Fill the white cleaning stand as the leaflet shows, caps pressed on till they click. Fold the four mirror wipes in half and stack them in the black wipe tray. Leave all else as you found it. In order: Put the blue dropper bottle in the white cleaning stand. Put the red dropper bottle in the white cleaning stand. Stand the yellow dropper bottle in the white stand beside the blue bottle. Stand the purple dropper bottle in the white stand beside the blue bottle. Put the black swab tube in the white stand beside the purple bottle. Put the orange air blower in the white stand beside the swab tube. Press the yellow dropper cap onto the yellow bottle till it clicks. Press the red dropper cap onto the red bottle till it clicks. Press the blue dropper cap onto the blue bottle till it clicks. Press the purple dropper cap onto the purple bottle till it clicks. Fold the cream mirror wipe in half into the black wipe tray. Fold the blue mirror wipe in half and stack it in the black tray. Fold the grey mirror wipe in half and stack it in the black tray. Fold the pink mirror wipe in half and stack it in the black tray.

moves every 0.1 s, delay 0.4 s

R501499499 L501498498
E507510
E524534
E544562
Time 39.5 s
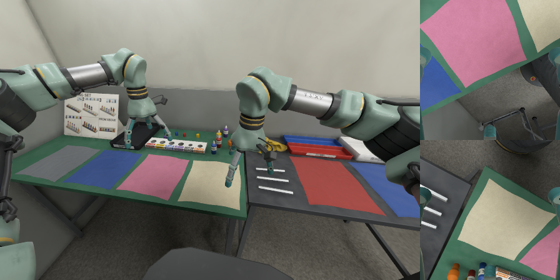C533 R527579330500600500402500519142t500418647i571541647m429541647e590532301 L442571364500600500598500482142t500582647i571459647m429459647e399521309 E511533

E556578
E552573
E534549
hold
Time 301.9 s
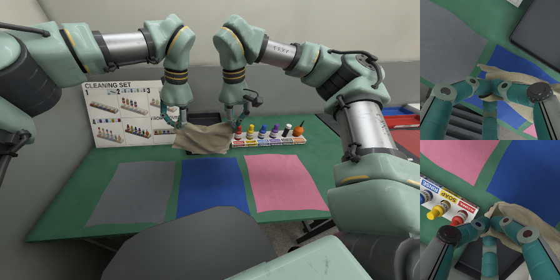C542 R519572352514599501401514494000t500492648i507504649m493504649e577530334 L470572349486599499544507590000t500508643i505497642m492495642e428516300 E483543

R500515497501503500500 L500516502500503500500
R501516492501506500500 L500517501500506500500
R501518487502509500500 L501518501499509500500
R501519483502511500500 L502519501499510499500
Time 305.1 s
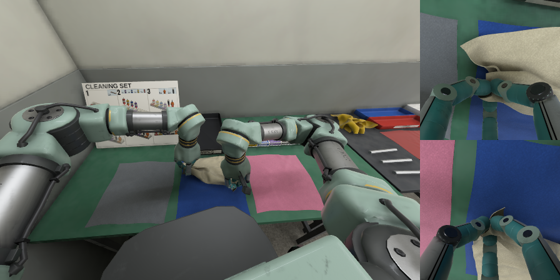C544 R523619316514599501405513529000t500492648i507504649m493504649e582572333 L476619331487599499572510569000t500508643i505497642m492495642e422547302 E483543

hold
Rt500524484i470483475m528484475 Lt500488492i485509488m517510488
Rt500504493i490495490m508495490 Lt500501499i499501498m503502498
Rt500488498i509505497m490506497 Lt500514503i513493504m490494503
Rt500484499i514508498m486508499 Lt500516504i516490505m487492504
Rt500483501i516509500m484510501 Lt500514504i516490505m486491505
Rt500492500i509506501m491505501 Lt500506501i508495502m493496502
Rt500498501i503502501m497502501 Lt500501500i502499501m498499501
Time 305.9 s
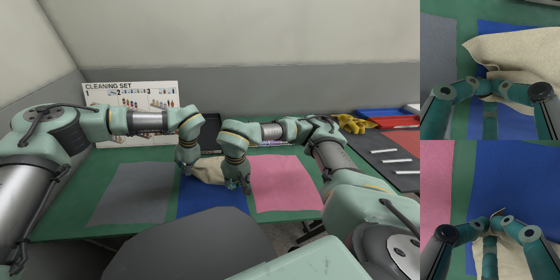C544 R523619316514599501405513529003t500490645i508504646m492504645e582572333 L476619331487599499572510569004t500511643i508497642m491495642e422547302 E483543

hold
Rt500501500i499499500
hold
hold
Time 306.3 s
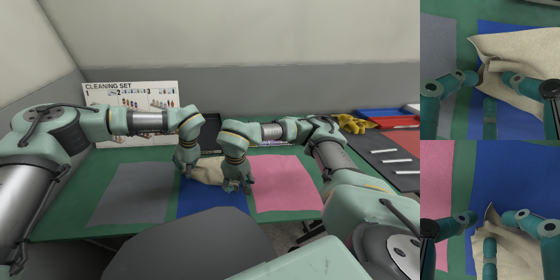C544 R523619316514599501405513529034t500475647i522513646m478512647e582572333 L476619331487599499572510569033t500524646i521488647m479488647e422547302 E483543

R500497498t500493500i506503500m495503500 L499496498t500507500i506497500m494497500
R500494498t500485500i513508500m487507499 L499494498t500515500i513492500m487493500
R500490499t500480500i518511500m482510499 L499490499t500520500i518489500m482490500
R499488499501500500500m486508500 L499488499t500515500
R499488499501499500500 L499488499501499500500
R499490499501497499500 L499490499501497500500
R500493499501494499500 L498493499503494500500
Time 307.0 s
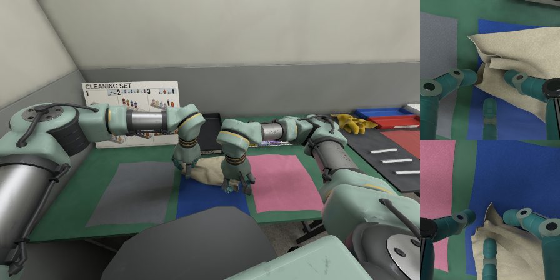C544 R523618316514599501405513529051t500465647i529517647m471516647e582571333 L476618331487599499572510569051t500535647i529484647m471484647e421546302 E483543

R501495500502491499500 L497495499504491500500
R501496501502489500500 L496496499505489500500
R502496502502489499500 L494496499505489500500
R503496502502489499500 L493496500505489500500
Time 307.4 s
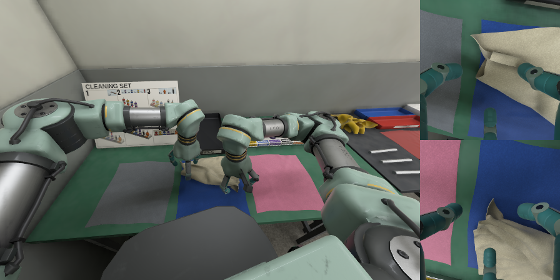C544 R523615316514599502405513527075t500455646i539523646m460523647e581568334 L476615331487599500570510570075t500546647i539477647m461478647e421544302 E483543

R504497503502489499500 L491497500505489500500
R504497504502489500500 L490498501506489499500
R505498505502489500500 L489498501506489499500
R505498505502490500500 L489498501505490500500
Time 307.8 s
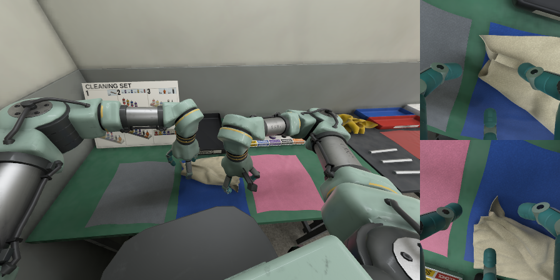C544 R524614317514599506402513515076t500454646i540523646m460523647e582565334 L475614331486599504561505579075t500546647i539477647m460477647e419543301 E483543

R504498504502491499500 L490498500504492500500
R503498503502494499500 L492499500503494500500
R502498502501495499500 L493499500502495500500
hold
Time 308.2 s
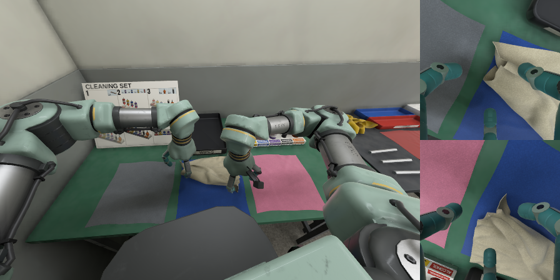C544 R526613319513599510401513502076t500454646i540523646m460523647e585563333 L471613332486599509549499587075t500546647i540477647m460477647e415544300 E483543

hold
R500499499
hold
hold
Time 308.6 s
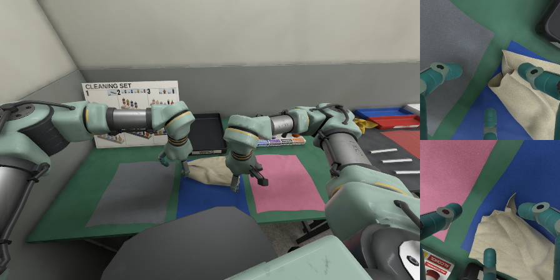C544 R527613321513598513401514494076t500454646i540523646m460523647e586561333 L468613333485598511543496590075t500546647i540477647m460477647e413544299 E483543

R499499500500499500500 L498499500501498499500
R498499501500498500500 L496499502503496499500
R498500503500496500500 L493499504504493499500e493507498
R498501504500495499500 L491500506506491499500
R498503505500494499500 L490501507506489498500
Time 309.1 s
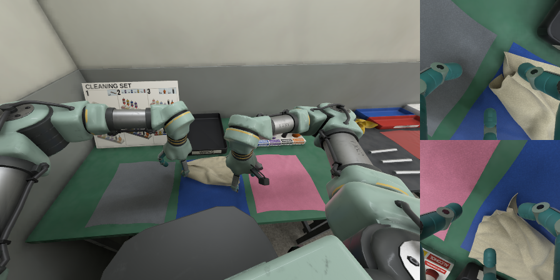C544 R527613321513598513401514494076t500454646i540523646m460523647e586561333 L468613333485598511542496591075t500546647i540477647m460477647e413544299 E483543

R498504505500493499500 L490502508507487498500
R498505504500492499500 L491503506508487498500
R499505503500492499500 L493504504508487498500
R499506501500493499500 L495505502507488498500
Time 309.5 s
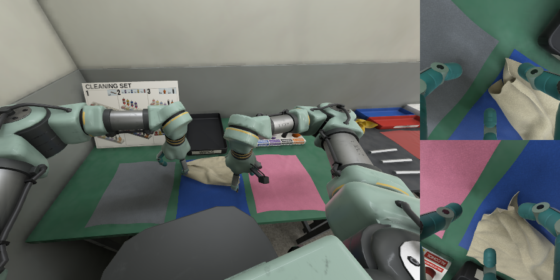C544 R527614323513598513402515489076t500454646i540523646m460523647e586561333 L466613335485598515534491594075t500546647i540477647m460477647e411546298 E483543

R499507500500495500500 L497506501506490498500
R499508499501497500500 L498508500
R500509499 L499510499
R500509499 L499511499
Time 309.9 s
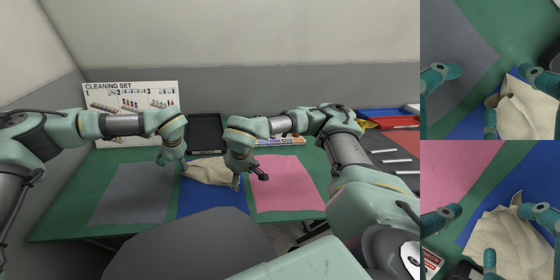C544 R526616324513598514403516480076t500454646i540523646m460523647e586562332 L463615338485597521518482597075t500546647i539477647m460477647e408549297 E483543

R500508499 L500510499
R499506499 L500508499
R499504499 L500505499
hold
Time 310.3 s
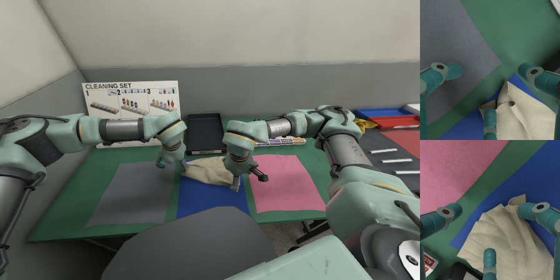C544 R526619325513598515404516476076t500454646i540523646m460523647e587564332 L463618338484596524511478597075t500546647i540477647m460477647e408552297 E483543

L499501498
Lm499499500
hold
L499500499
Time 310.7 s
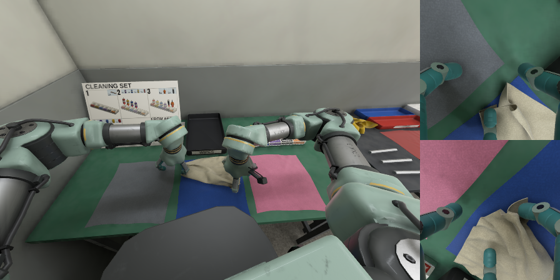C544 R526622325513598515404516476076t500454646i540523646m460523647e587565332 L463621338485596524511478597075t500546647i539477647m461478647e408553297 E483543

hold
Lm499498500
Ri501500501
R500499498 L499500497
R500499497 L500500494500501501500m499497501
R500500496500499499500 L500500490499502501500m498497501
R501500495499499499500 L500500486499503501500
R501500494 L500500483498504501500
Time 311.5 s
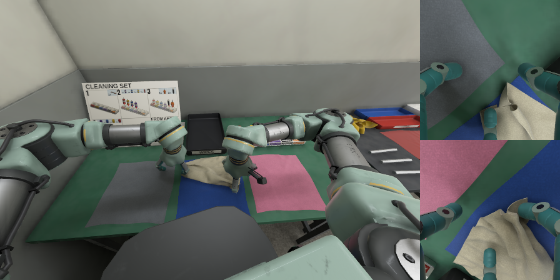C544 R526622325512598515404516476075t500454646i540523647m460523647e587565332 L463621338485596524511478597075t500546647i539477647m461478646e408554297 E483543

R501500493 L500500482498504501500m497496501
R501499493i503501500 L500500481498504501500
R501499493500499499500 L500500481498504501500m497495501
R501499494i504501500 L500500480498504502500
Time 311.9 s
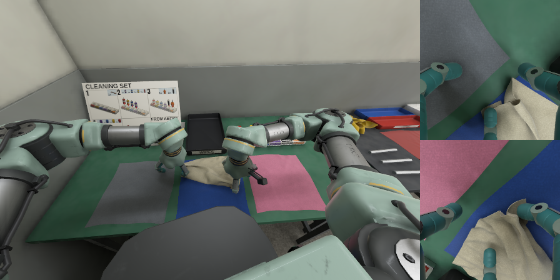C544 R527622324513598515404516476074t500454646i538523647m460523647e587565332 L463621334485596523514479597075t500546647i539477647m461478646e407553297 E483543

R500500494499499499500 L500500480498505502500
R500500494499499500500 L500501480498505501500
R500500493i503501500 L501501480497505501500
R500499493500499500500 L501501480497504501500
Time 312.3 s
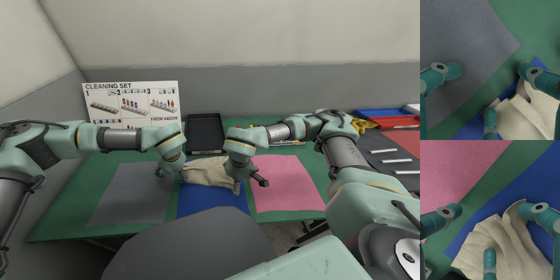C544 R527622322513598514405517475075t500454646i539523647m460523647e586565332 L464621328485596522519481596075t500546647i540477647m461478647e406552296 E483543

R500499494500499499500 L501500480497504502500m496495501
R500499494500499499500 L501500480498504501500
R500499494499499499500i503502501 L500501481497505501500
R501500494499498499500i502502501 L500501481497505501500
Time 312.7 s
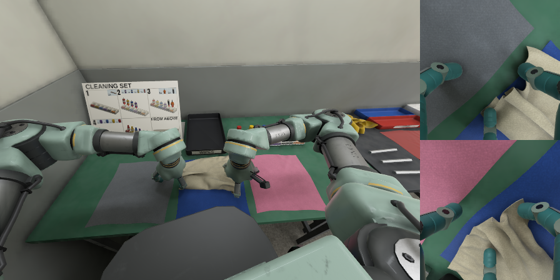C544 R527622320513598513405516474075t500454646i540522646m460523647e586566332 L464621322485597520525484596075t500546647i540477647m461478647e405552296 E483543

R500500494 L501501481496505501500m496495500
R500500494 L501501480496505501500m495495500
R500500494499499499500 L502501480496505501500
R501500495i503501500 L502501480497505501500
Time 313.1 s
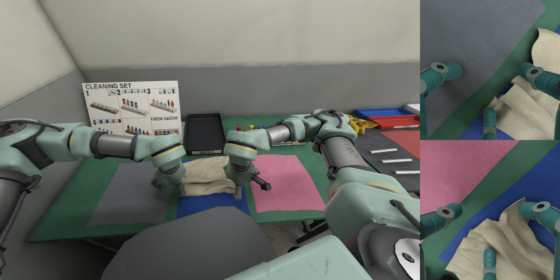C544 R528622318514598513405517472076t500454646i541523647m460523647e585566332 L465622316486597518530487595075t500546647i540477647m461477647e405552296 E483543

R501500495499498499500 L503501481497505501500
R500500495 L503501481497505501500
R500500494i503501500 L503501481496504501500m496497501
R500500495499499500500 L502501482497504501500
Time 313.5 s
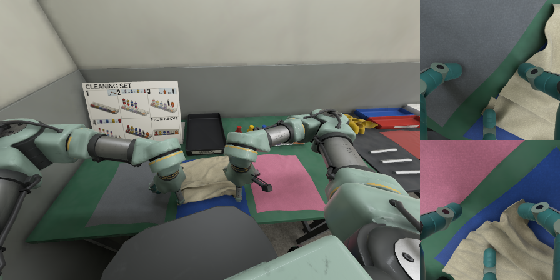C544 R528622316515598512406517471075t500454646i539523647m460523647e585566333 L466622310486598514535492593076t500546647i540477647m460476647e405552296 E483543

R500500495 L501501484497503501500m496498501
L501501488498503501500
R500499497500499499500 L501501491
Ri504501501 L500501494
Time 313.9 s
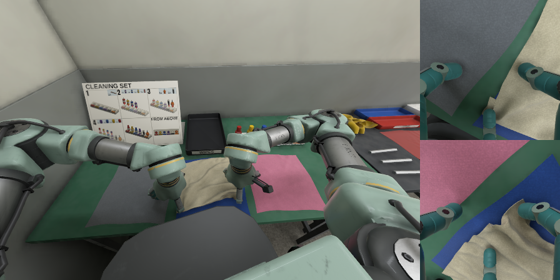C544 R528623315515598511407517469075t500454646i539523646m460523647e585566333 L467622304486598511540496592076t500546647i540477647m460476647e406552297 E483543

L500501496500501500500m496497500
Ri503501501
hold
L499500498
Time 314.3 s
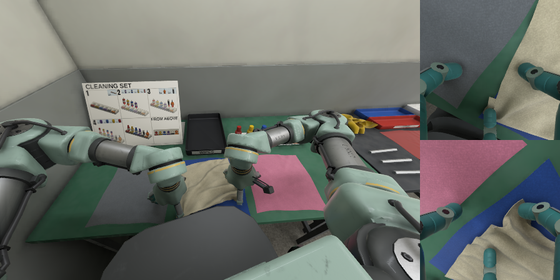C544 R528623314515598510407518468076t500454646i540523646m460523647e584567333 L467622301486599509542498591076t500546647i540477647m460477647e407552297 E483543

hold
R499496499i502501500 L499497498
R499493499 L499493498
R499488499i501501500 L499488498
R500484500i499500500 L499484499m501500500
R499483501i498499500 L500483499499498500500m503502500
R499483503499501501500 L500484500498496500500
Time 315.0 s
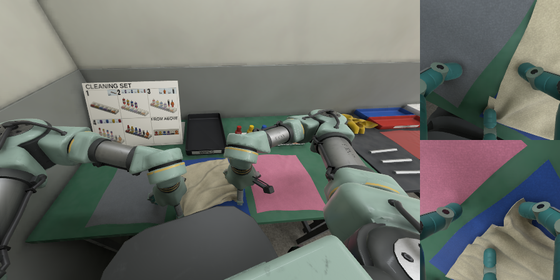C544 R528622314515598510407518468077t500454646i542524647m460523647e584566333 L467622300486599509543498590077t500546647i540477647m459476646e407552297 E483543

R498485506 L501485503497493500500m502502500
R498486509498502501500 L501486506496491499500
R497488513498502501500 L503488509496489499500
R496490515497502501500 L503489510496489499500
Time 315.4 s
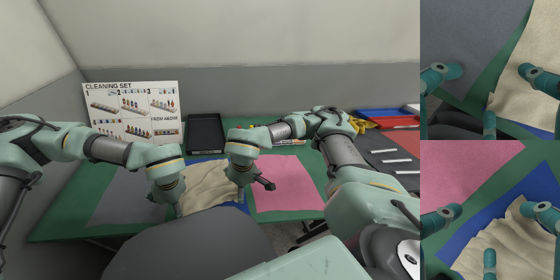C544 R528617315515598510407518468077t500454646i541524647m460523647e584563333 L467617300486599508542498591077t500546647i540477647m458475647e407548297 E483543

R496492516 L503492511496490499500
R496494516498501501500 L503493510497492499500
R496495513 L502496508497494500500
R497497509 L502497506498496500500
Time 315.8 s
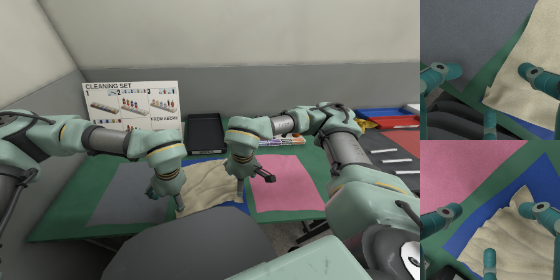C544 R527613319514599507406515469076t500454646i540523647m460523647e586560333 L468613303486599502531502595076t500546647i540477647m460477647e407547297 E483543

R498498504
hold
hold
hold
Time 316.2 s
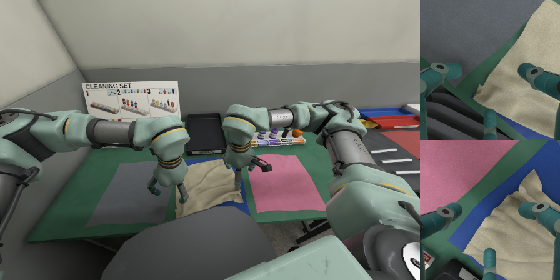C544 R526611324513599504406514470076t500454646i540523647m460523647e587559332 L469611306486599497522506597076t500546647i540477647m460477647e408547297 E483543

R499500499t500501500i498499500m502499500 L499501499t500499500i499501500m501501500
R499503499t500507499i490495498m510495498 L499503499t500492499i490506498m510506498
R499506499t500503500i497498500m503498500 L500507499500499500500t500497500i497502500m503502500
R499508499t500507499i491495498m509495498 L500509499t500493499i492505498m508505499
R499510499t500499501i502501501m498501501 L500511498t500501501i502499501m498499501e500513501
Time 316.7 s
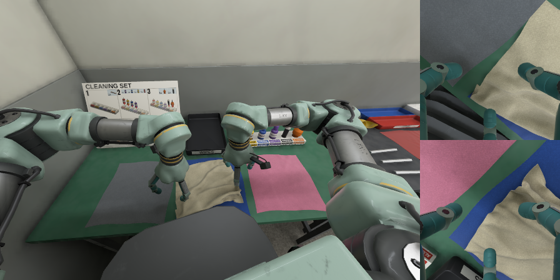C544 R526611325513599505406514470076t500455646i540523647m461523647e587559332 L469611307487599496521507598076t500546647i539477647m460477647e409547297 E483543

R499511499 L500512498
R499512499 L500513498i504498501
R499511499500499500500t500499500 L500513499t500501500m499499500
R499512499m499501500 L500512499501499500500
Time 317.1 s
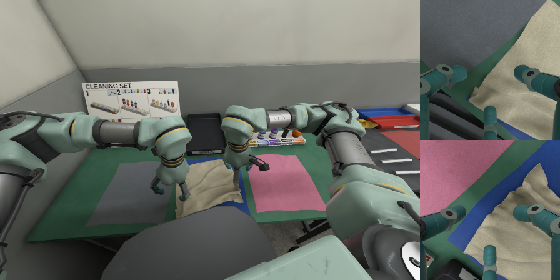C544 R526614325513599505406514470060t500461646i533519646m468518646e587561332 L469614307487599496520507598061t500539646i533481646m467481646e409549298 E483543

R499512499 L500512498
R499511499 L500511498
R499509499 L500510498
R499506499 L500507499
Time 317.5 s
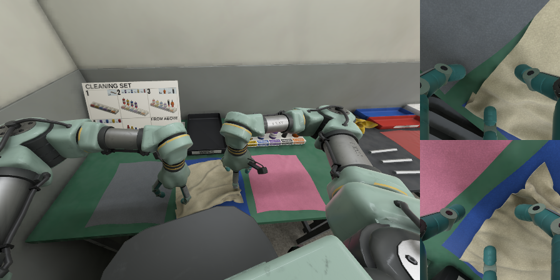C544 R525619325513599505406514469067t500458647i536521647m464521647e587564332 L470619307487599496520507598068t500542647i536479647m464479647e409553298 E483543

R499504499 L500505499
hold
hold
hold
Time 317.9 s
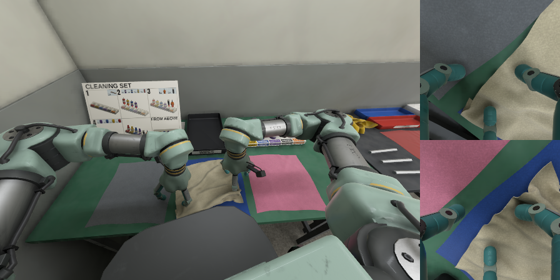C544 R525623325513599504406514469068t500458647i536521647m464521647e587566332 L470623307486599496519507598068t500542647i536479647m464479647e409556298 E483543

R499500499t500509500i493496500m507495500 Lt500491500i492504500m507504500
Rt500512500i489494500m511494500 L500501499t500488500i489506500m510506500
R498500499t500512500m511494500 L501501499t500488500i489506500m510506500
R498500499t500512500i489494500m511494500 Lt500487500i489506500m510506500
R497500498t500503499i496498499m504497499 L501501500t500494500i495503500m510507500
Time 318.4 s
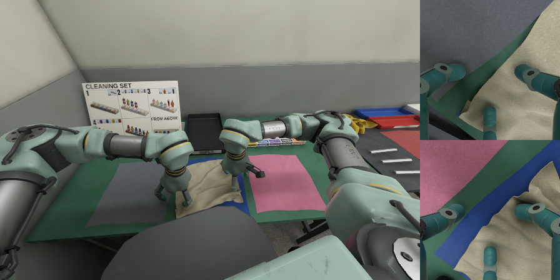C544 R525623325513599504406514469065t500460647i536520647m465520647e587567332 L470624307487599496519506598065t500540647i535480647m465479646e409557298 E483543

Rt500511496i485492495m515491494 Lt500494500i495503500m505503500
R498500498t500520491i475486487m526485486 L500501500m505504500
R498499499t500525488i470483481m530482480 L500501500m506505499
R497499499t500494503i505503504m494503504 L500501500t500491497i488507495m513510495
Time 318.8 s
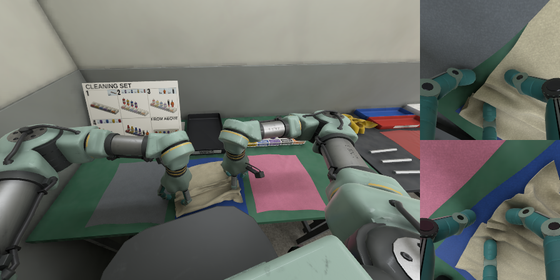C544 R524624325513599505406514469038t500474647i524514647m476514647e586567332 L471624307487599496519506598039t500525647i522487647m474484647e410557298 E483543

Rt500488506i512507507m486508508 L500502501t500483493i480512489m522515489
R497499498t500487507i514509508m484509509 L501501500i483510491m518511491
Rt500495503i507504504m492505504 Lt500495498i495503498m505503498
R498499498t500500501i503502501m498502501 L502499499t500504503i505497504m495497504
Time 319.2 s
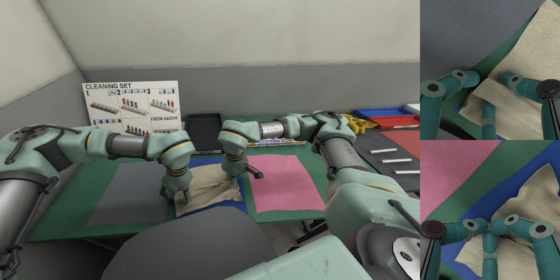C543 R525623326513599505406514470005t500487641i509504640m493504639e587566333 L472623309487599496520507598028t500521646i518490646m479487646e411556300 E483543

R498500498t500502499i502502501m499501500 Lt500505503i506496504m494496504
Rm499501500 Lt500503502i504497503m496497503
hold
Lt500502501i501500501m499499501
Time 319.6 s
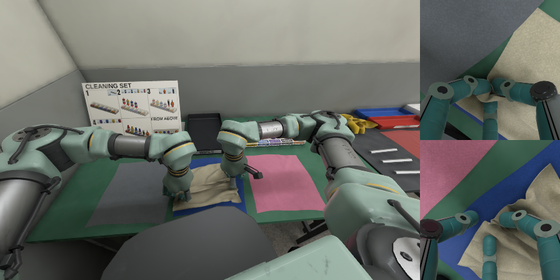C544 R523624324513599505406514469029t500476648i519510646m480511647e585567333 L472624307487599496519507598005t500511643i507496642m490495642e411557299 E483543

Rm499502501 L500499499i501500501m498499501
Ri502503502 Li501499501
Rt500504500i498500501m503499500 Lt500501501i499500500m499500500
R498500498t500505500i496499501m504498500 Lt500497499i495503497m504503498
R497500498t500505500i496499500m505498500 L501500499t500493497i490506494m510506495
R496501498t500505500i495498500m505498500 L501500500t500491496i488507493m512507494
R495501499t500505500i495499500m505498500 L502499500
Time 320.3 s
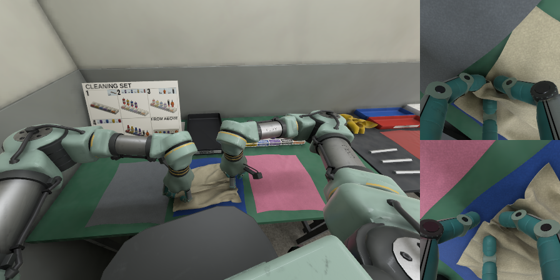C544 R523624324513599505406514469027t500478647i519510646m481511647e584567333 L472624307487599496519506598014t500514645i512493645m486492645e411557299 E483543

R495501498t500505500i496499500m504498500 L502499500i492505496
R496501498t500505500i496499500m504498500 Lt500494497
Rt500505500i496499501m504498501
R498500498t500505500m504499501
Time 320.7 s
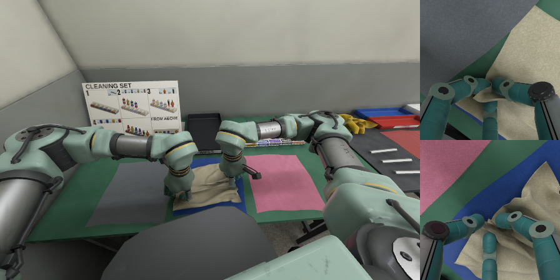C544 R522624324513599505406514469014t500485647i513506646m486507646e583567333 L473625308487599496519507598002t500510643i507496642m492495642e412557299 E483543

Rt500506500i496499501m505499500 Lt500493497
R500501498t500506499i495498500m506498499
Rt500504499i495498500m507498500 Lm507504496
Rt500503498i499500499m506498499 Li491505495
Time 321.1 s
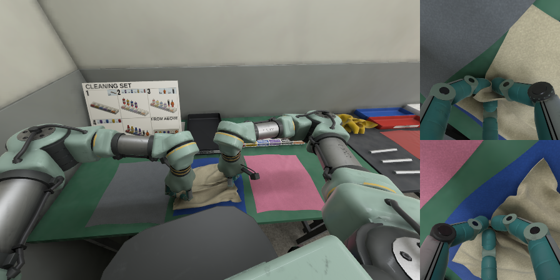C544 R521624324513599505406514469005t500490647i510504647m490504647e582568334 L473625308487599496519506598002t500510644i507496643m492496642e412557299 E483543

Rm508497499
Rt500514492i485493491m515493490 Lm508504496
Rt500524486i473486481m525487479
Rt500529480i465481470m532483468 Lt500493497
Rt500528481i466481471m531483471
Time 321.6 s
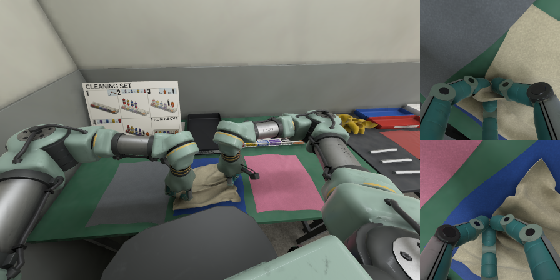C544 R521624324513599505406514469002t500490648i509504648m493503648e582568334 L473625308487599496519506598002t500509644i507496643m492495642e412557300 E483543

Li491506495
hold
L500500500t500492496m508505495
hold
Li490506494
Lt500490494i487508492m512507493
Lt500487493i484510490m515508491
Lt500485491i482511487m517510488
Lt500482489i479513484m520512485
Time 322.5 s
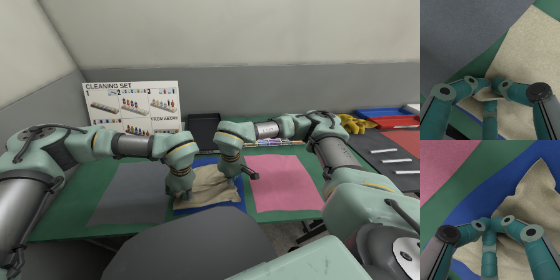C544 R521624324513599505406514469000t500494647i507504646m495502647e582568334 L473625308487599496519506598000t500509644i506496643m492495643e413557300 E483543

Lt500480487i476514480m523513482
Lt500479486i475515479m524514481
L500500499
L500499499
L500498499
R501499499 L500496499
R501498499 L500495499t500482488i479513483m521512484
R501495499 L500493499t500487493i485510490m514508491
R500492498 L500491499t500492496i491506494m508505495
R500490498i469481472 L500490499
R500489499 L500489499i490507494
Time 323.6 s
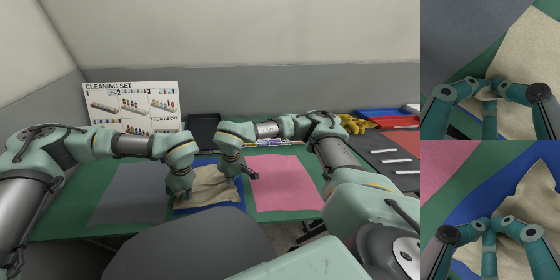C544 R521624324513599505406514469000t500494647i507504646m495502647e582567334 L473624308487599496519506598000t500509644i506496643m493496643e413557300 E483543

R500490499 L500489499
R500489499 L499489499t500491495m509505494
R500490499 L499490499
R499491499 L499492498
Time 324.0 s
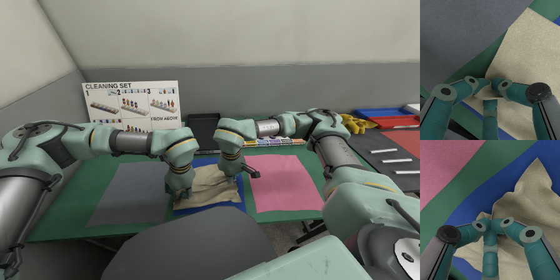C544 R521621324513599505406514469000t500494647i505505646m496503647e582566334 L473621308487599496519506598001t500509645i506496644m492496644e413555300 E483543

R499493499 L500494498
R499495498500499499500 L500495499
L500496499
hold
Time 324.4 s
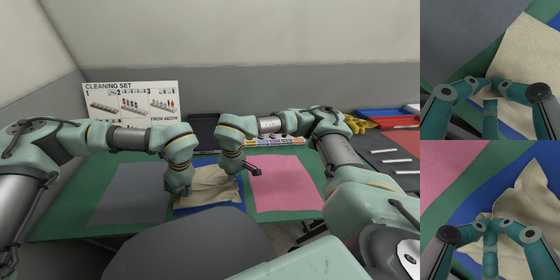C544 R521618324513599505406513469000t500494647i505505646m495503647e582564334 L473618308487599496519506598001t500509645i506496644m492496644e412552299 E483543

hold
hold
hold
L499499499
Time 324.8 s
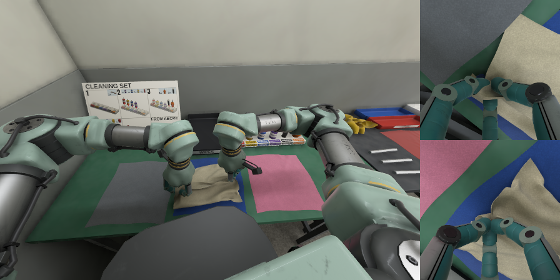C544 R521617324513599505406514468000t500494647i504505646m495502647e581563334 L473617308487599496519507598001t500509645i506496644m492496644e412552299 E483543

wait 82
R500497499 L500498499
R500496499 L500496500
R500494500500501500500 L500494500
R500492500 L499492501
R500490500500502500500 L499490501500501500500
R500488500 L499488502500502500500
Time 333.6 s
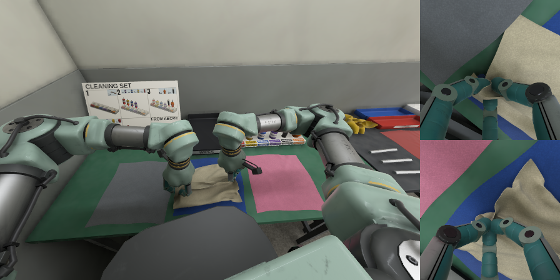C544 R521617324513599505406514468000t500494647i504505646m495502647e581563334 L473616308487599496519507598001t500509645i506496644m492496644e412551299 E483543

R500487500500502500500 L500487503
R500486500 L500486503500502500500
R500485500500502500500 L500485503
R500484500500502500500 L500485503500502500500
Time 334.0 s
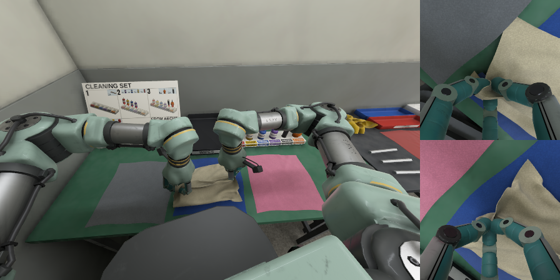C544 R521614324513599504406514470000t500494647i504505646m495502647e581561334 L473614309486599496520506598001t500509645i506496644m492496644e412549299 E483543

R500485500500502500500 L500485503500502500500
R500485500500502500500 L500485503
R500486500 L499486503501502500500
R500486500500502500500 L499487503
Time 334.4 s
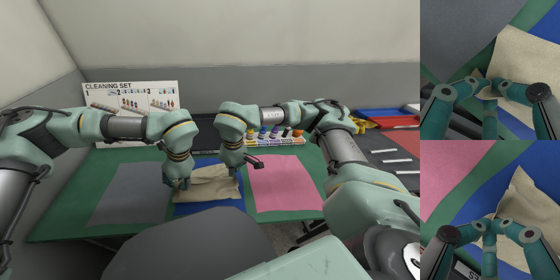C544 R521610324513599504405514472000t500494647i504505646m495502647e582558334 L473609310486599496522507597001t500509645i506496644m492496644e413545299 E483543

R500488499 L499489502500502500500
R499490499 L500490502
R499493499500501499500 L500493501
R499494500 L500494500
